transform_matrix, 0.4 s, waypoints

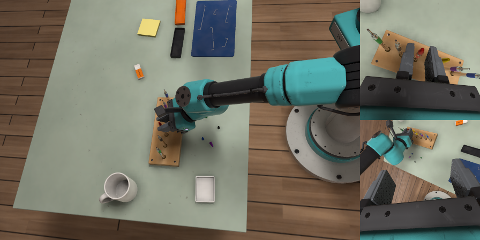R 588 -209 1261, 64 32 -70, 16 -94 -30, 94. L 826 20 924, 79 -10 -60, -12 -99 0, 21. Camera 731 385 1783, 5 -39 -92, -96 25 -15
right matrix: 0.756 0.156 0.636 0.588 -0.078 -0.943 0.325 -0.209 0.650 -0.295 -0.701 1.261; gripper: 0.094
left matrix: 0.598 -0.124 0.792 0.826 -0.073 -0.992 -0.100 0.020 0.798 0.002 -0.602 0.924; gripper: 0.021

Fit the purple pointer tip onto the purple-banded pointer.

left matrix: 0.627 -0.036 0.778 0.826 0.014 -0.998 -0.058 0.020 0.779 0.047 -0.626 0.934; gripper: 0.022
